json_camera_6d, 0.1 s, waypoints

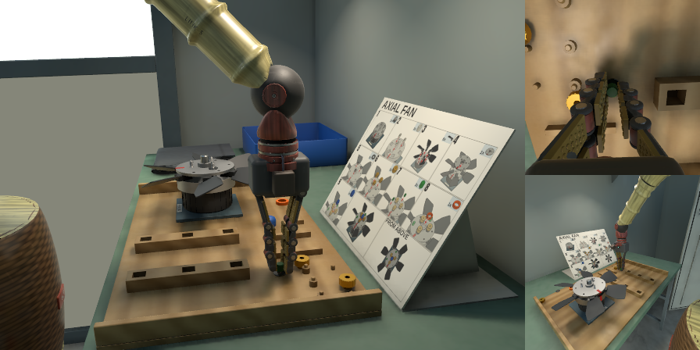R 28 141 766, 2 96 28, -99 7 -16, 11. Base. Camera 387, -3 -96 -28
{"arm": {"position": [0.028, 0.141, 0.766], "rotation": [0.168, 0.270, -0.948, -0.986, 0.068, -0.155], "gripper": 0.011}, "base": [0.000, 0.000, 0.000]}

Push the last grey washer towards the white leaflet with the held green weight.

{"arm": {"position": [0.009, 0.133, 0.795], "rotation": [0.170, 0.272, -0.947, -0.985, 0.072, -0.156], "gripper": 0.006}, "base": [0.000, 0.000, 0.000]}
